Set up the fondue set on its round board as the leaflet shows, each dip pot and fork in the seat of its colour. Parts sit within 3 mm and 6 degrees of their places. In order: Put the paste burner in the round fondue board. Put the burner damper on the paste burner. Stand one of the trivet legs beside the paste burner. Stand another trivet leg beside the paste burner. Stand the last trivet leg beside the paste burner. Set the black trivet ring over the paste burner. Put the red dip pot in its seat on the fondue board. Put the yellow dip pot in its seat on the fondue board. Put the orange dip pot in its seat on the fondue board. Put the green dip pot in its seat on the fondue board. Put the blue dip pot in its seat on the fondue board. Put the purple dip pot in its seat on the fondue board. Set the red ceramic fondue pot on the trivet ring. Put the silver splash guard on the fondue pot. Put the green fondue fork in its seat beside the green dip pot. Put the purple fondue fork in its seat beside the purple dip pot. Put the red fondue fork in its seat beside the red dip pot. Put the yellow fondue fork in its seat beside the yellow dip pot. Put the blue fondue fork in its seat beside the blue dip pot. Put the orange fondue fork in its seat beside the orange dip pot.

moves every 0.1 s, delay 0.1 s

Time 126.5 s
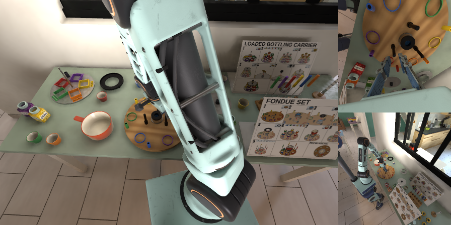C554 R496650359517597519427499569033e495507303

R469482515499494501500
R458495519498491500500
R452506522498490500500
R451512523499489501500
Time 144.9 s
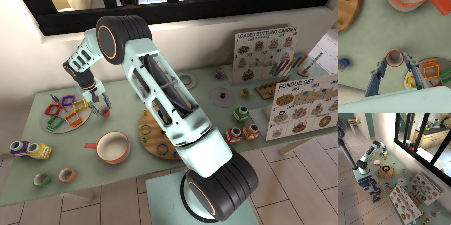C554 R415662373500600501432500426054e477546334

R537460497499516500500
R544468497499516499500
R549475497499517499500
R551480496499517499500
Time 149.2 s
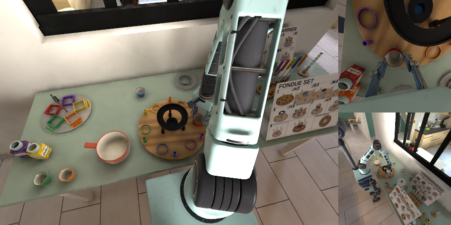C554 R540669364499600500423499563054e535517330

hold
R500501501500500500514
hold
hold
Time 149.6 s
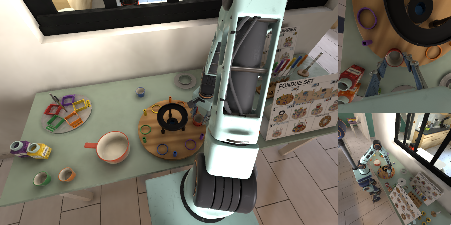C554 R540669364499600500423500563058e535518331

R500500499
hold
hold
R500494500
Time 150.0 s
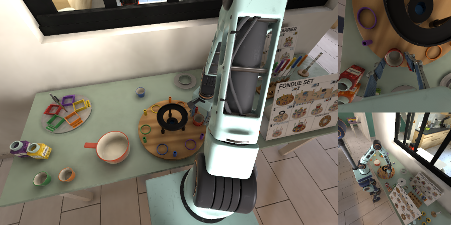C554 R540669364499600500423500563069e535518331

R500482500
R505475503500500500509
R514476509
R526480518500501500500
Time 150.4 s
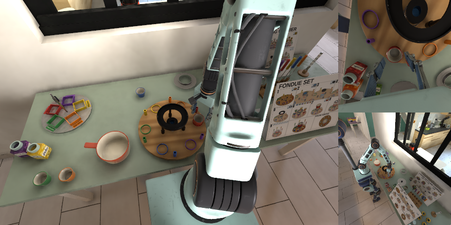C554 R541661365499600500423500563071e535514326

R536485525499503500500
R542489528499503500500e523508506
R546492530500503500500
R547495530501503500500
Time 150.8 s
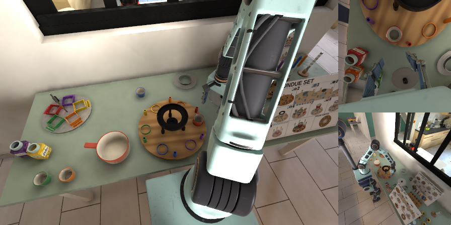C555 R557655376499600499425500566078e542514325

R547496531501504499500
R546497531500504499500
R546497531500503499500
R546499530501503500500
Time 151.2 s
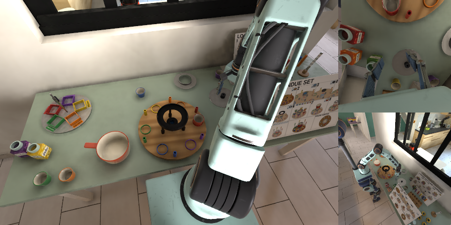C554 R580653391499600499429501570078e553524332

R546499530501503500500
R545501530501503499500
R546503531501503499500
R546507531501503499500
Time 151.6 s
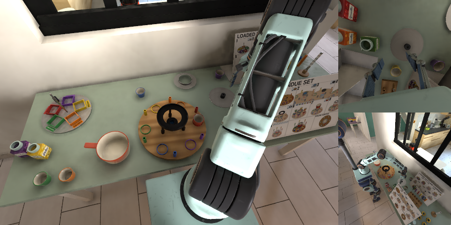C554 R597653402499600499432500573078e561533337

R544513530501503499500
R536519525501503499500
R527523518
R517522512501501499500
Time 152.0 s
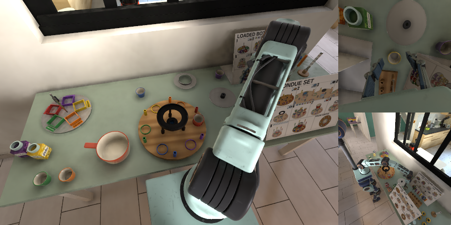C555 R614659413499600499435500576078e570554344

R507518506
R502511503
R501504501
hold
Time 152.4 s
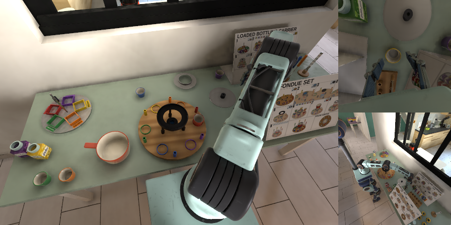C554 R617666416500600499436500576078e573566347

hold
hold
hold
R501505498
R502510496
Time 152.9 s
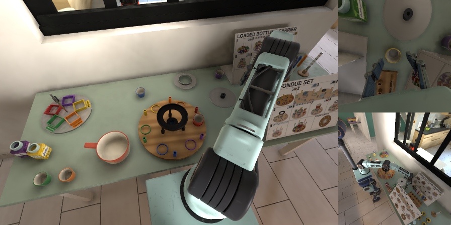C554 R617666416500600500436500576078e573565347

R502515497
R501516499
R500514499
R500509500
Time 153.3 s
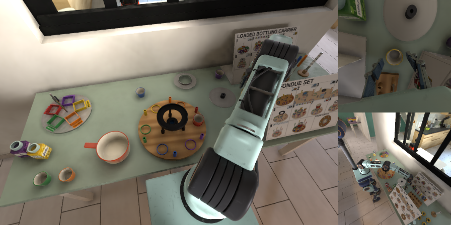C554 R618671415500600499436500576078e574568347

R500504500
hold
hold
R500499500501500500460
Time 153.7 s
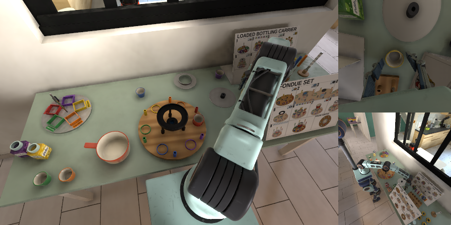C554 R618674414500600500436500576078e574569347

R500500500500500500460
R500500500500500500460
R500501500500500500460
R500500500500500500460
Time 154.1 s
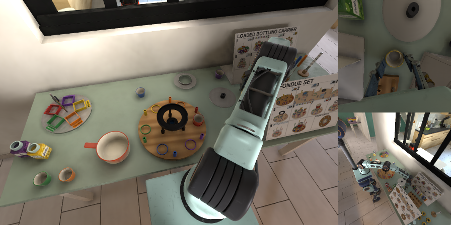C554 R618674414500600500436500576056e574569347

R500500500500500500490
R500499500500500500490
R500496500500500500490
R498491499
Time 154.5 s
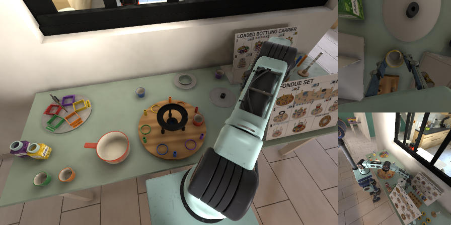C554 R618674414500600500436500576055e574569347

R490484497
R478479495500498500500
R464479493500495500500
R453483490500492500500
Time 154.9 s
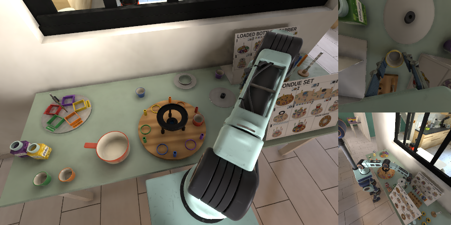C554 R613668413500600500435500576055e571560346

R449487488499490500500
R447489488499490501500
R448491488499490501500
R447492488499490501500
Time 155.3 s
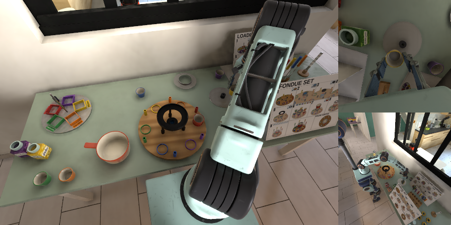C554 R592662409501600501425500566055e560542343

R446493488499489501500
R446494488499489500500
R448494488499490500500e479481492
R448494488500490501500
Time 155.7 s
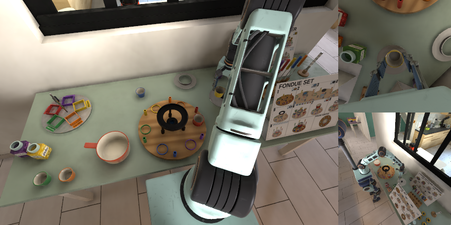C554 R569659403500600500415500553055e549531340

R447493488500489501500
R447493488499489500500
R447494489499490500500
R448495489500490501500
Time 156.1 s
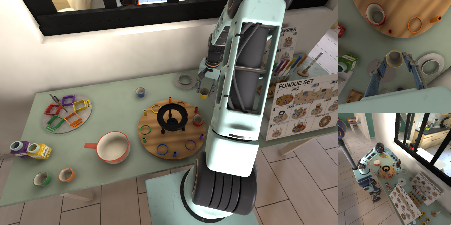C554 R546656398500600501408500539055e539524336

R448494489500489501500
R447493488500489500500
R447494488499490500500
R448496488499490501500
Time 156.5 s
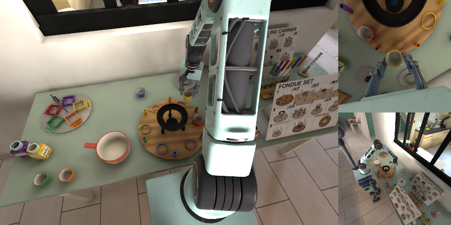C554 R523654393500600501403500524055e529519333

R448498489500490501500
R447501488500489501500
R447507488500490500500
R454512490500491500500
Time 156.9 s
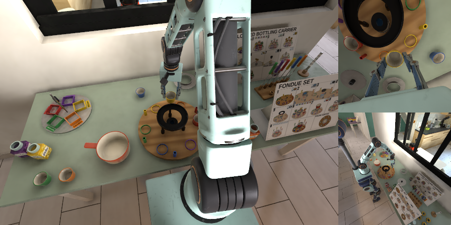C554 R500653388499600500400499508055e519518331

R464518492500494501500
R475522495500496501500
R487520497
R495514499
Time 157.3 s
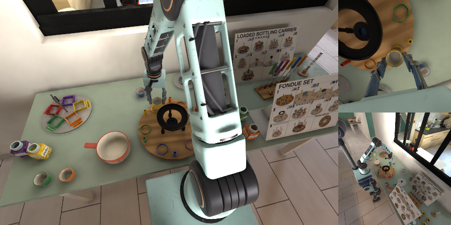C554 R484660384500600500400500499055e509523333

hold
R500502500
hold
hold
hold
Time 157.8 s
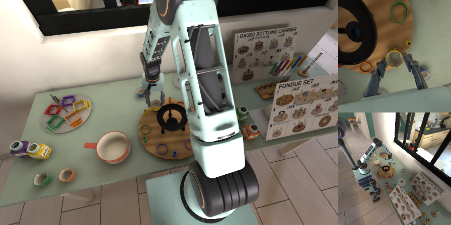C554 R482664383499600500400499498055e508525335

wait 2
R500503502
R500507503
R500508502
R500507501
R500505500
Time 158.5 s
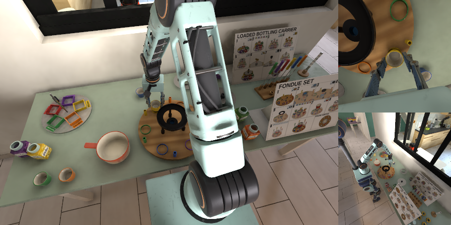C555 R482666384499600500400499498055e508527336

R500503500
R500503500
R500503500
hold
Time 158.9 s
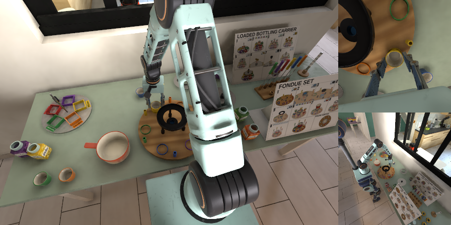C554 R482668384499600500400499498055e507528337

hold
hold
R500500500500500500514
hold
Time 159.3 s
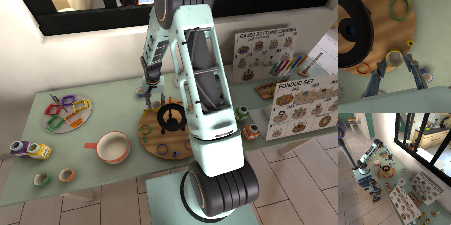C554 R482669384499600500400499498055e507528338

hold
hold
R500494500
R500484500
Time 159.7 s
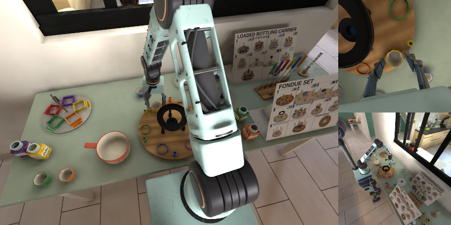C554 R482668384499600500400499498069e507528338

R496473496500499500509
R490466489500498500500
R480467481500494500500
R470477472500490499500e494484479
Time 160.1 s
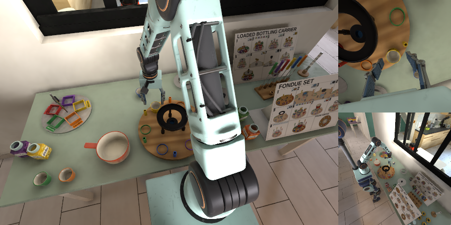C554 R479656381499600501400499496078e508521332

R464487465499488499500e489489481
R462493462499488500500e485492483
R461497462500487500500e483495486
R460501462500487500500
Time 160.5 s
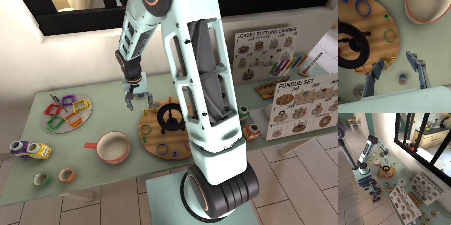C554 R464650366499600500402500478078e504515323

R460503462499487500500
R461504462499487500500
R462504462500487500500
R461505461500487500500
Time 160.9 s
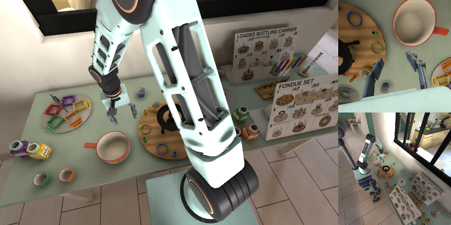C555 R447652350500600500409500459078e495515318

R461505462500487500500
R461505463500487500500
R462505463499487501500
R460504462499487501500
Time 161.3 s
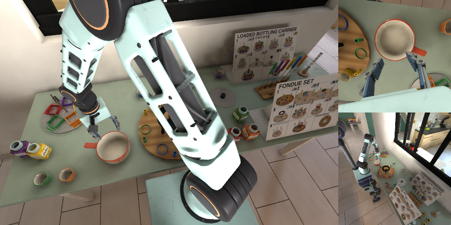C554 R430654333500600500418501442078e485517312

R460505462500487500500
R461505462500487500500
R462506462500487500500
R461506463500487501500
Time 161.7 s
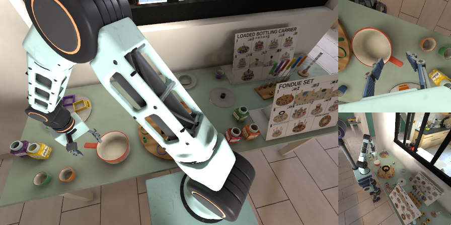C554 R413656316501600500431501428078e475522307

R461508462500487501500
R463510464500488501500
R468512469500490501500
R473514475500493500500
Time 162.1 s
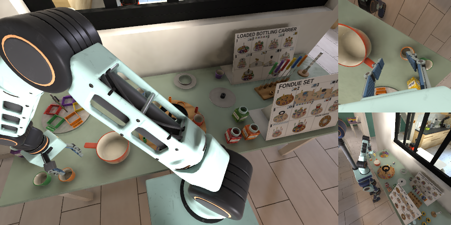C554 R397660300500600500446500416078e463530301

R481514483
R490513490500499501500
R496509496
hold
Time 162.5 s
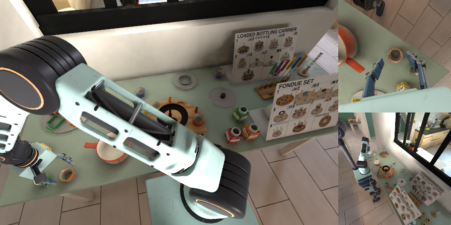C554 R390666294501600500450501413078e456538298

hold
hold
hold
hold
R499505500
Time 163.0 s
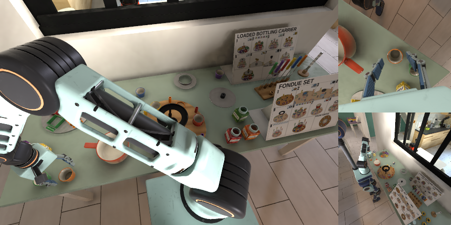C554 R390666293500600500450500414078e456538297

R497510501
R497514501
R499515501
R500512500
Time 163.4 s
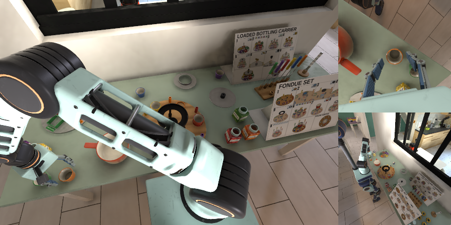C554 R389670294500600500450500414078e454541298

R500508500
R500504500
hold
hold
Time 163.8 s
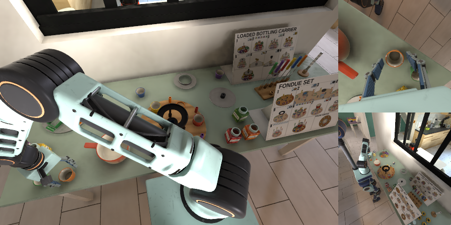C554 R389674294500600500450500414078e453543298

R500500500500500500460
R500500500500500500460
R500500500500500500460
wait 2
R500500500500500500460
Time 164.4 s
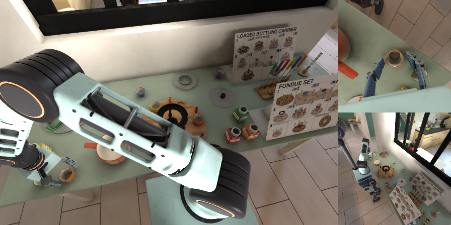C554 R389674294500600500450500414068e453543298

R500500500500500500460
R500500500500500500490
R500499500500500500490
R500496500500500500490
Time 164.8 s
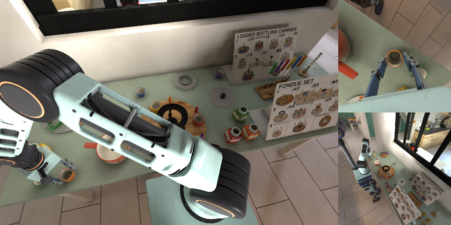C554 R389674294500600500450500414056e453543298

R501490501
R505478504
R512467509500501500500
R523464517499503500500e527469512
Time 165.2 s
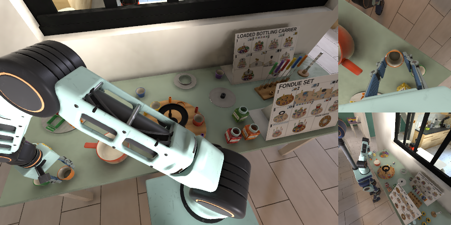C554 R391667295500600501450500414056e455540298

R534468525499505499500e532469515
R540474530499506499500e534470514
R543479532500506499500e534472512
R543484532500507499500
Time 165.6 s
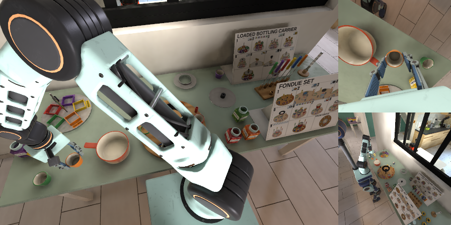C554 R405654306499600500444499417056e468526303

R544486533500507499500
R544488533500507499500
R545489533500506499500
R544490533500506499500
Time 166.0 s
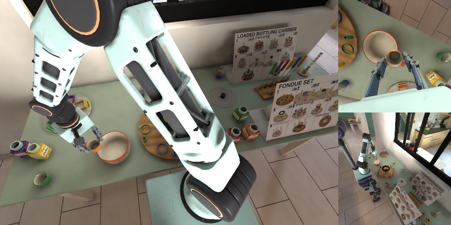C554 R424648320499600500435500424056e482516307

R543490533500507499500
R544490533500507499500
R544490533500506499500
R544489533500506499500
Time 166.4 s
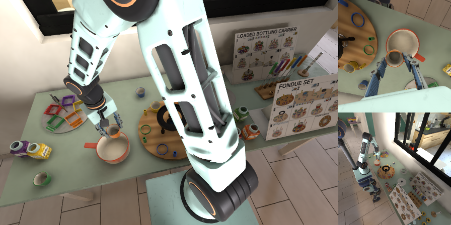C554 R443644335499600500428500430056e496510309

R545489533500507500500
R544490532500507500500
R543490532500506499500
R544489534500506499500
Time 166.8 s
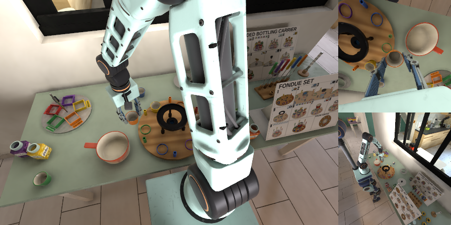C554 R462639349499600500422499438056e507506309

R543489534500506500500
R543490533500507500500
R544490533500507499500
R544492533500507499500
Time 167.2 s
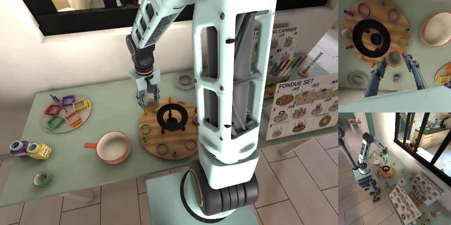C554 R481635364499600499416499446056e516505310

R544495533500506500500
R545502533500506500500
R544509533501506499500
R540520530501507499500
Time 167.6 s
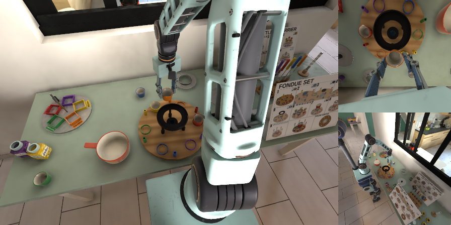C554 R501634378499600499411499454056e523506315

R535531527501507500500
R527541520501506500500e511523532
R519546514501505499500e508525531
R510543508501503499500e502524526
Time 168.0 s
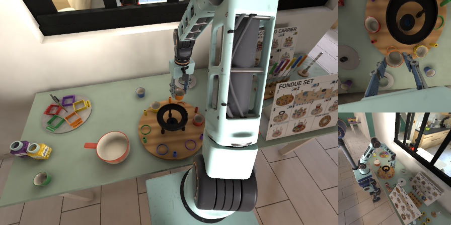C555 R515649389499600499407499462056e528515327

R504537504
R501526501501501500500
R500516500
R500507500
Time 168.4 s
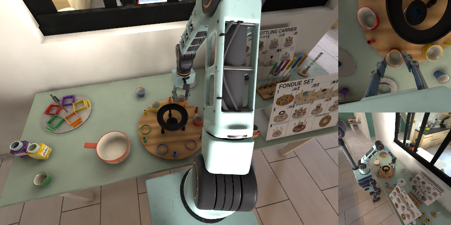C555 R517663391500600500406500465056e529524337

hold
R500500500
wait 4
R500504499
R500509499
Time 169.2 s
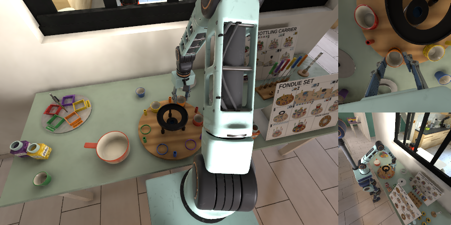C554 R517664391500600500406500465056e529525338

R500509500
R500506500
R500504500
R500503500
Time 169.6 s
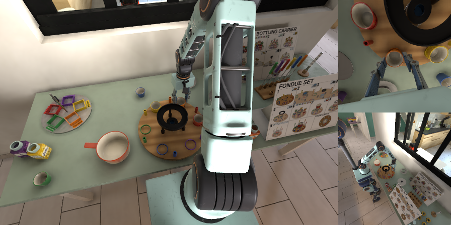C554 R517667391500600500406500465056e529526340

R500503500
R500503500
hold
hold
